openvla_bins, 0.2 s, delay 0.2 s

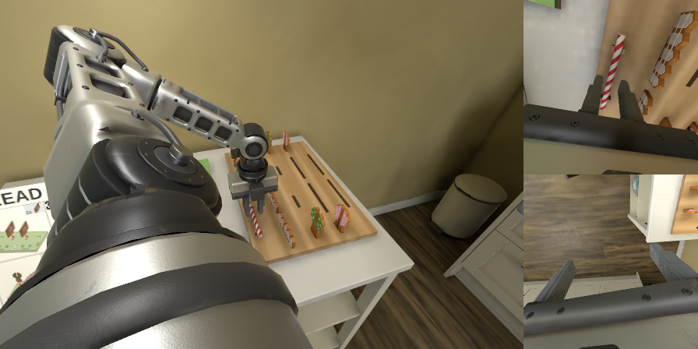R 305 63 197, 0 78 63, -44 -57 70, 110. L -21 93 616, 0 78 63, 96 -18 22, 24. Base. Head 64 39. Camera 520, 0 -78 -63

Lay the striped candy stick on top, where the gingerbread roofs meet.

128 128 128 128 128 128 255 128 128 128 128 128 128 56 128 128 128 128 128
